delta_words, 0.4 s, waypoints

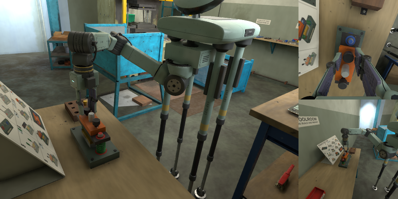R -210 380 654, 0 100 0, 69 0 72, 32. Base. Camera 523, 3 44 90, 100 -7 0

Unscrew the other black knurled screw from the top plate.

R up 1 cw 24 close 13 B500500500
